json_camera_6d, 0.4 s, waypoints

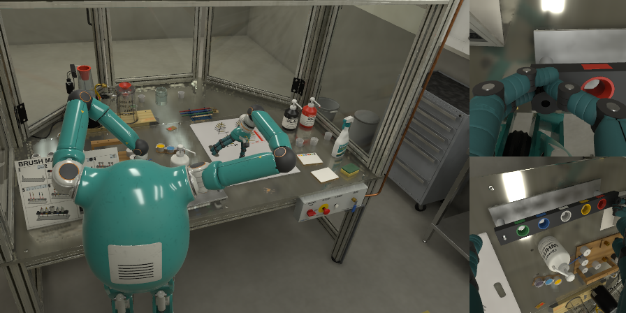R -30 -11 1711, -50 71 49, -81 -19 -56, 126, tips 0 -75 146, 12 74 147, -12 74 147. L -427 150 1793, -11 80 59, 92 -14 36, 0, tips 0 5 141, 12 2 140, -12 -18 144. Base. Camera 1334, 11 -81 -58
{"right": {"position": [-0.030, -0.011, 1.711], "rotation": [0.307, 0.674, -0.672, -0.807, -0.190, -0.559], "gripper": 0.126, "thumb": [0.000, -0.075, 0.146], "index": [0.012, 0.074, 0.147], "middle": [-0.012, 0.074, 0.147]}, "left": {"position": [-0.427, 0.150, 1.793], "rotation": [-0.377, -0.580, 0.722, 0.920, -0.145, 0.364], "gripper": 0.000, "thumb": [0.000, 0.005, 0.141], "index": [0.012, 0.002, 0.140], "middle": [-0.012, -0.018, 0.144]}, "base": [0.000, 0.000, 0.000]}

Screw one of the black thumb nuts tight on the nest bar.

{"right": {"position": [-0.030, -0.010, 1.710], "rotation": [0.307, 0.675, -0.671, -0.807, -0.189, -0.559], "gripper": 0.126, "thumb": [0.000, -0.075, 0.146], "index": [0.012, 0.074, 0.147], "middle": [-0.012, 0.074, 0.147]}, "left": {"position": [-0.427, 0.151, 1.792], "rotation": [-0.378, -0.580, 0.722, 0.920, -0.144, 0.365], "gripper": 0.000, "thumb": [0.000, -0.009, 0.136], "index": [0.012, 0.007, 0.140], "middle": [-0.012, -0.011, 0.142]}, "base": [0.000, 0.000, 0.000]}
